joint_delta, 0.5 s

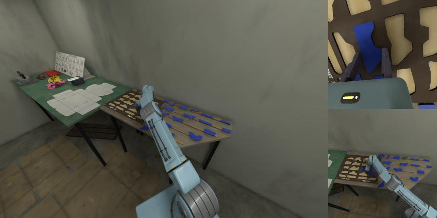R joints -5 70 -39 41 45 70 99, 847 -31 35, 43 26 -86, 52 -86 0, 49. Torso joints 420. Head -26 38. Camera 18 147 620, 71 -35 -62, -44 -90 0

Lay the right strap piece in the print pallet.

R503503499491498504503515
